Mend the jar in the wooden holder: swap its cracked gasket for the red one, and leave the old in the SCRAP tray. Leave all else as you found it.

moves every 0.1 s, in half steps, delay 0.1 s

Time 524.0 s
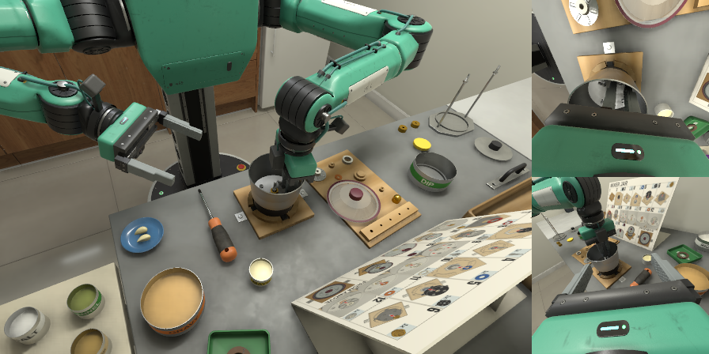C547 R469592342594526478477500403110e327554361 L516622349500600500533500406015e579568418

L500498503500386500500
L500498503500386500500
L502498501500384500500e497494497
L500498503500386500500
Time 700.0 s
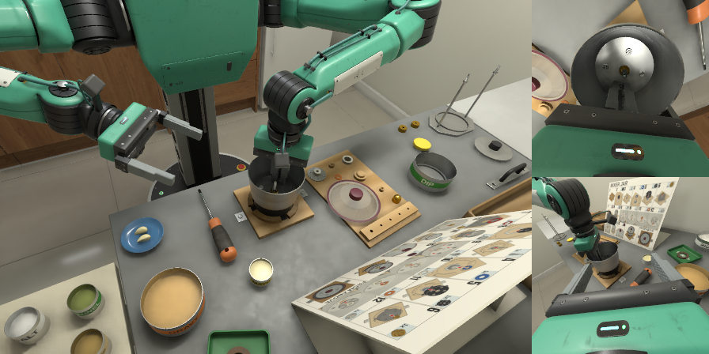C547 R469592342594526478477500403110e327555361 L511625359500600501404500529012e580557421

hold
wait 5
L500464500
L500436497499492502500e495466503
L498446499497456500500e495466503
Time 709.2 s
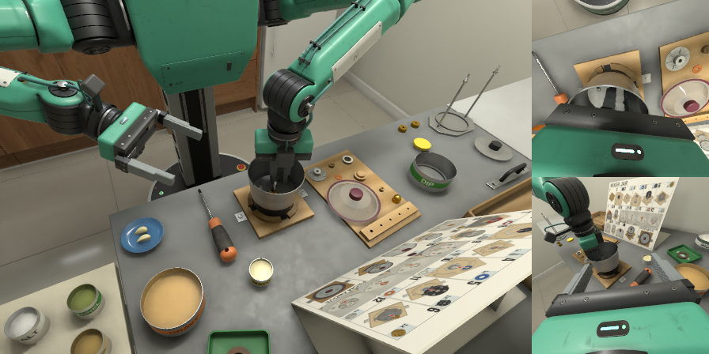C547 R469592342594526478477500403110e327555360 L511625359500600500600500508015e571534421

L500498503499500502485
hold
L500498503500500500500
hold
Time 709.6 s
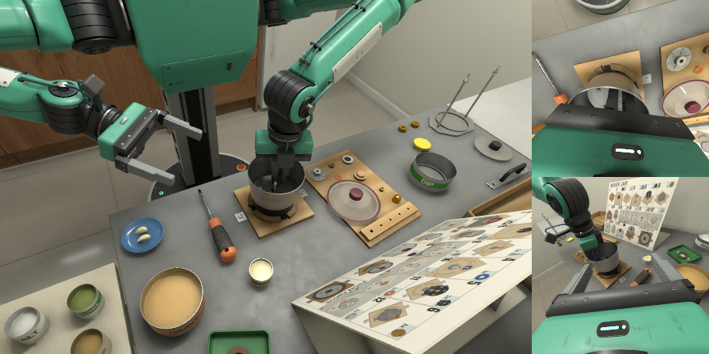C547 R469592342594526478477500403110e327555360 L511625359499600500600501508008e571534421

L500498503500508500500
L500498503500548500500
L500498503500590500500e513526497
L502498501500610500500
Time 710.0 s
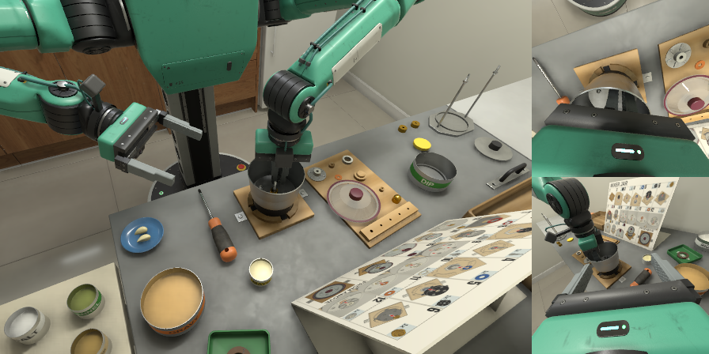C547 R469592342594526478477500403110e327555360 L511625359500600500600500493008e572535421

L502498501500612500500e511526499
L500498503500614500500
L500498503500614500500e510524498
L500498503500614500500
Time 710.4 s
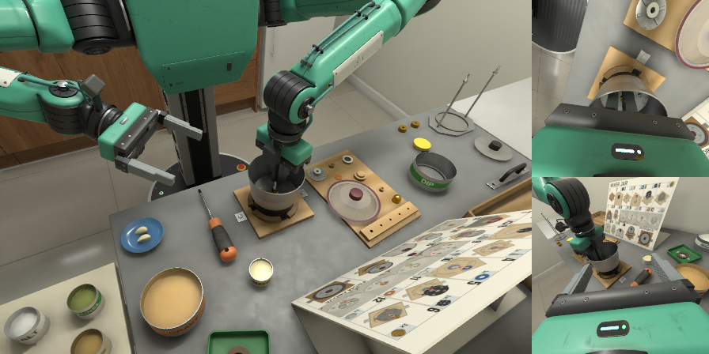C547 R469592342594526478477500403110e327555361 L511625359500600501564500423008e575541421

L500498503499616502500e508522499
L500498503499616502500
L500498503499614502500e508524499
L500500503499614502500
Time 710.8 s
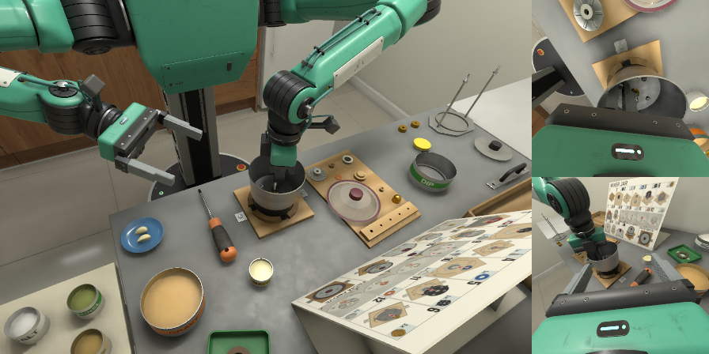C547 R469592342594526478477500403110e327555361 L511625359500600501485501401008e576545421

L502498501499614502500e506518500
L500498500499616502500
L500500500497618503500e507518501
L500500500497616503500
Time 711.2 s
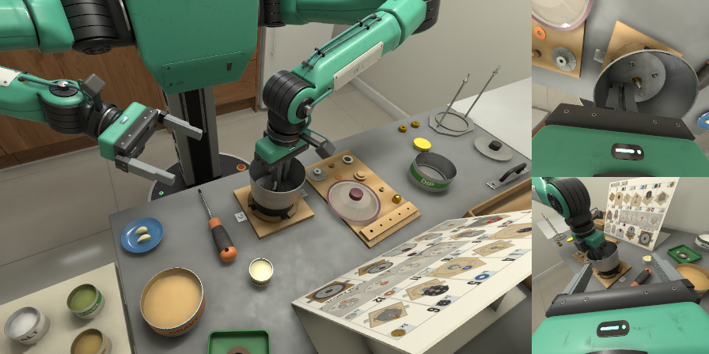C547 R469592342594526478477500403110e327555361 L511625359501600502417502444008e577549420

L499500502497616503500
L500500503499614502500e506516502
L502498501499606502500
L500498503500568500500
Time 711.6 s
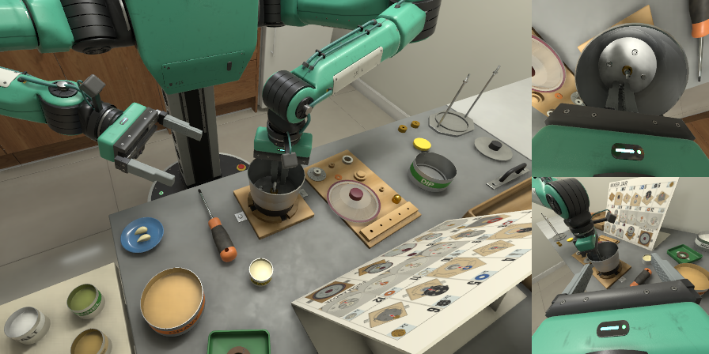C547 R469592342594526478477500403110e327555361 L511625359501600500401501515008e579553421

L500498503500526500500
hold
hold
L500498503500500500510
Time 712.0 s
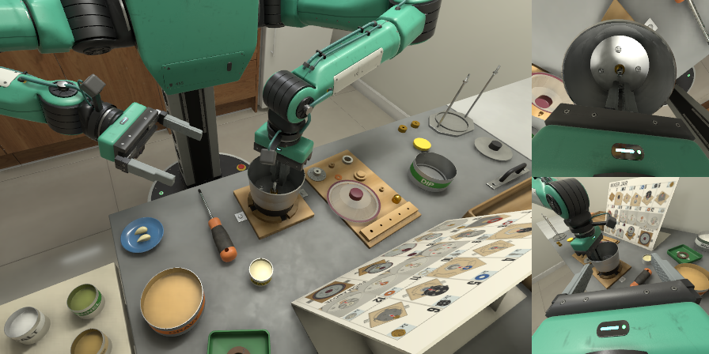C547 R469592342594526478477500403110e327555361 L511625359501600500415501553008e579554421

L500498503500500500507
hold
hold
L502496501
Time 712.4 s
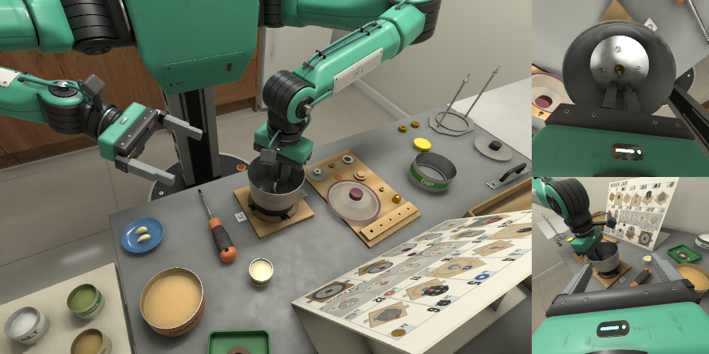C547 R469592342594526478477500403110e327555361 L511625359501600500415501553015e579554421

L500488500
L498480499500492500500
L500482500500454500500e496486499
L500492500499412502500e494480500
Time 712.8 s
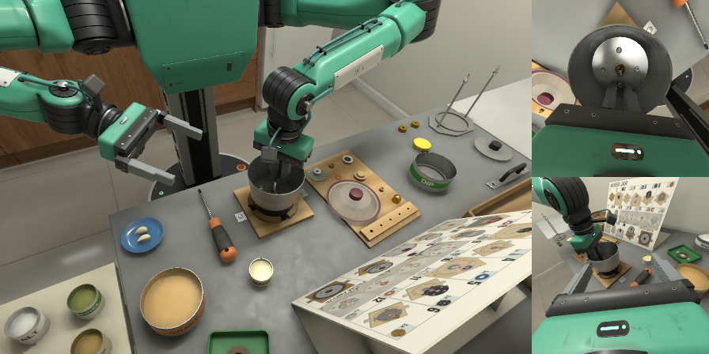C547 R469592342594526478477500403110e327555361 L511623358501600500414501551015e579553421

L500498503499390502500e497486500
L500498503500386500500
L500498503500386500500e493482499
L500500503500386500500
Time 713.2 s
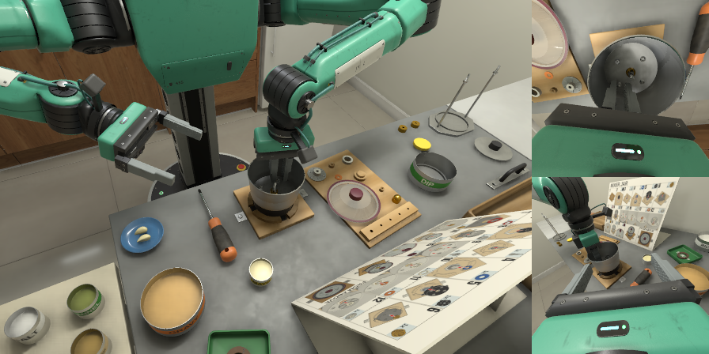C547 R469592342594526478477500403110e327554360 L511622358500600500402500482015e578550421

L502498504500386500500e493482499
L500498503500384500500
L500498503500384500500e491482498
L500498503500386500500
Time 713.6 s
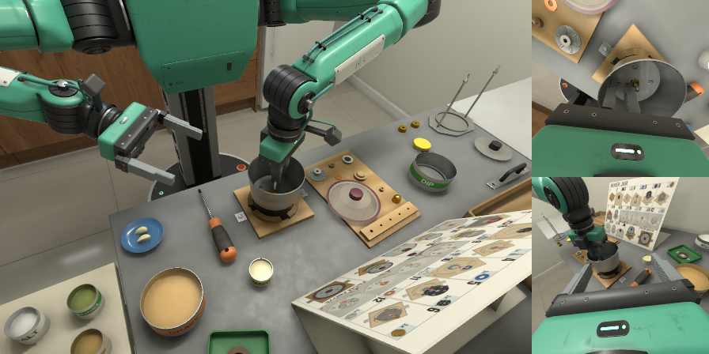C547 R469592342594526478477500403110e327554361 L511623358500600500458500409015e577546421

L500496503500386500500e490478499
L500498503500386500500
L502498501500386500500e487474500
L500500503500386500500
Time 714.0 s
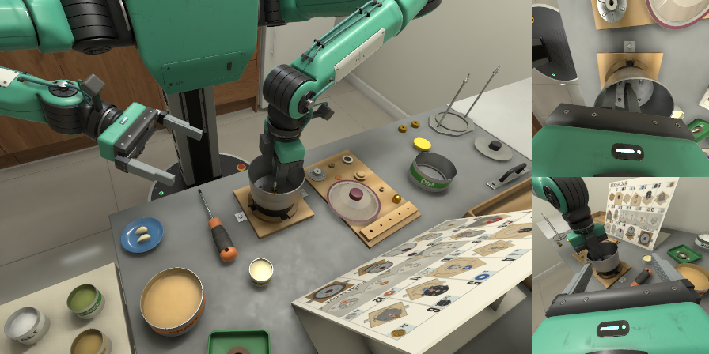C547 R469592342594526478477500403110e327555361 L511622358500600500529500404015e575541421

L502498501500384500500e487474500
L500498503500386500500
L500496503500386500500e484472500
L500500503500392500500
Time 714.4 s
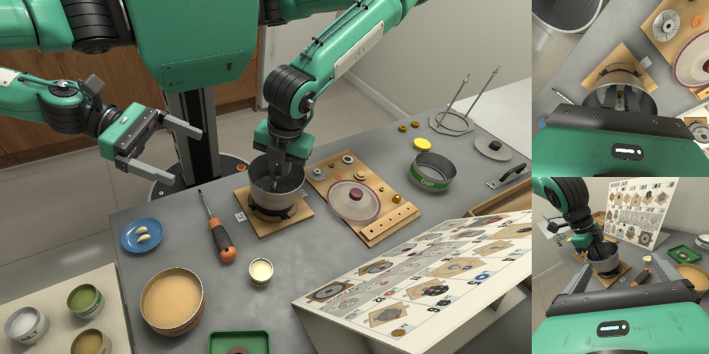C547 R469592342594526478477500403110e327554360 L511623358500600500594500467015e572535421

L502510504499432502500
L502520507
L502514507500496500500
L502504504
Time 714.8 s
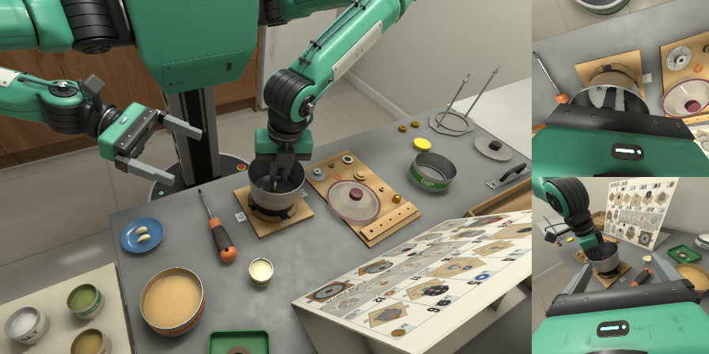C547 R469592342594526478477500403110e327555360 L511625358499600500600501507015e571533421

hold
L500498503500500500485
hold
hold
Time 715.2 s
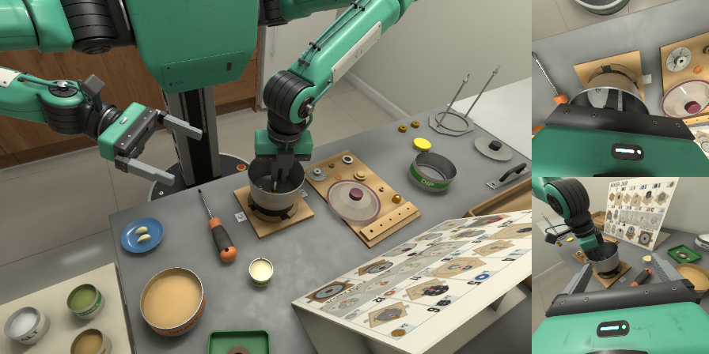C547 R469592342594526478477500403110e327555360 L511625359500600500600500508008e571533421

hold
L502498501500508500500e496498499
L502498501500548500500e504510498
L500498503500590500500
L500498503500610500500e517530499
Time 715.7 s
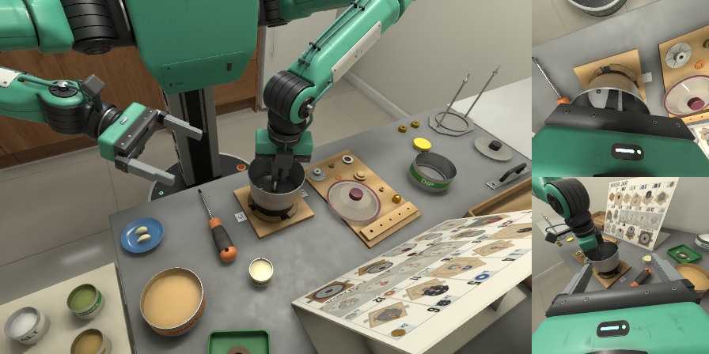C547 R469592342594526478477500403110e327555361 L511625359500600500600500494008e571533421

L502498504499612502500
L500498503499614502500e511526499
L500498503500614500500
L500498503498614499500e508526496
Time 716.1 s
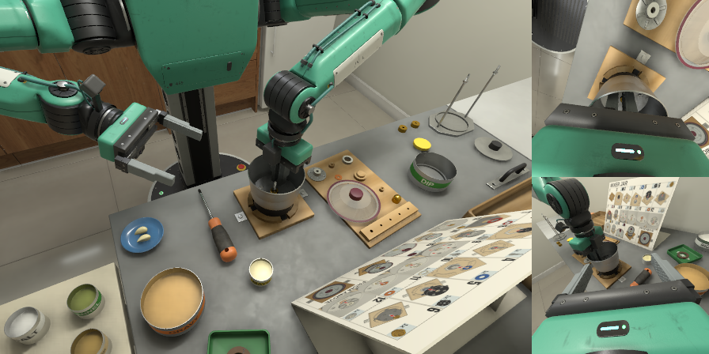C547 R469592342594526478477500403110e327555361 L511625359499600500572501430008e574539421

L500498503500614500500
L500498503499616502500e511526499
L500500503499616502500
L500500503499614502500e508524499
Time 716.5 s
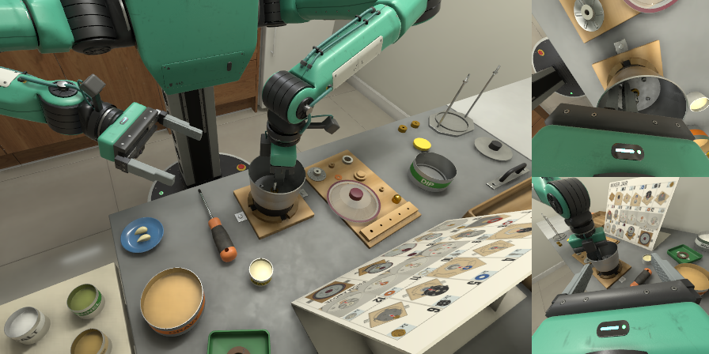C547 R469592342594526478477500403110e327555361 L511625359501600501485501401008e576544420

L502498501499614502500e506518500
L500498500499616502500
L500500500499616502500e507520501
L499500502499616502500
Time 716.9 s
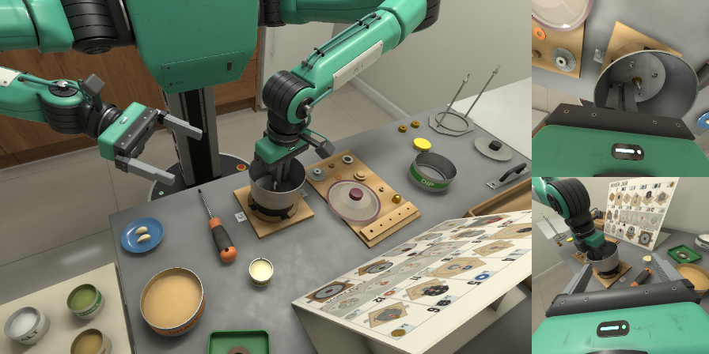C547 R469592342594526478477500403110e327555361 L511625359501600501417502444008e577548420

L499500502499616504500e509522502
L500498503500614503500
L502498501499606502500e504514501
L500498503500568500500
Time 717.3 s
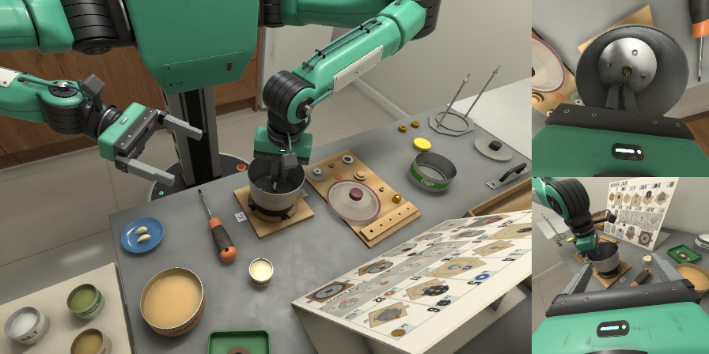C547 R469592342594526478477500403110e327555361 L511625359501600500401500515008e579552421

L500498503500526500500
hold
hold
L500498503500500500510
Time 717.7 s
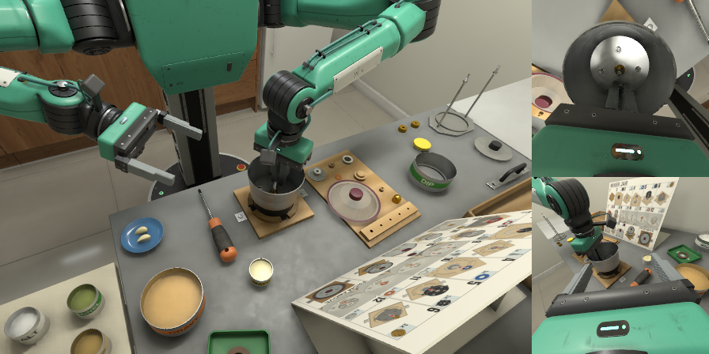C547 R469592342594526478477500403110e327555361 L511625359501600500415500553008e579553421

L500498503500500500507
hold
hold
L502496501
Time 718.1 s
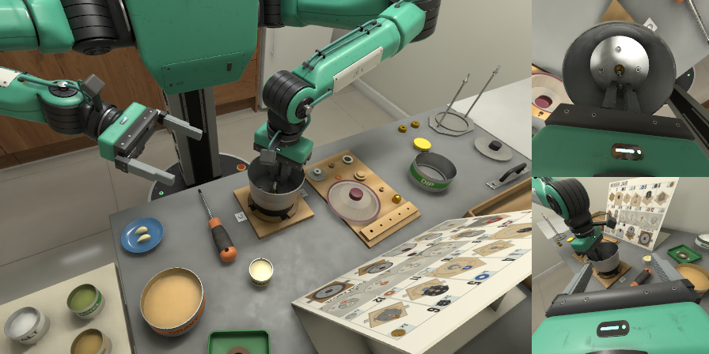C547 R469592342594526478477500403110e327555361 L511625359501600500415500553015e579553421

L500488500
L498478499499492502500
L500482500500454500500
L502492501500412500500e494486498
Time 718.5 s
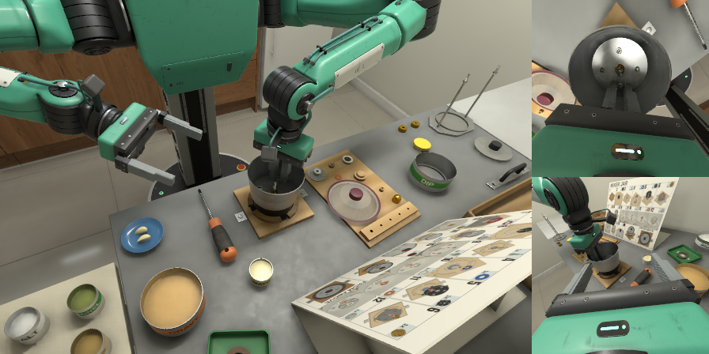C547 R469592342594526478477500403110e327555361 L511623358500600500412500548015e579552421

L500498503500390500500e494484498
L500498503500386500500e493480499
L500500503500384500500
L502498501500386500500e493484499
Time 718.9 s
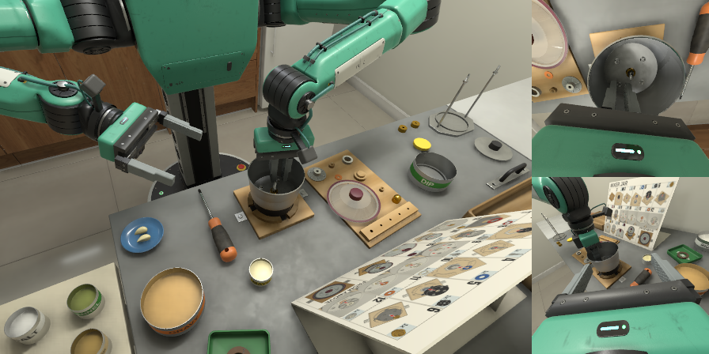C547 R469592342594526478477500403110e327555361 L511623358500600500404500471015e578548421

L500498503500386500500
L500498503500386500500e493480499
L500498503500386500500
L500498503500384500500e490478499
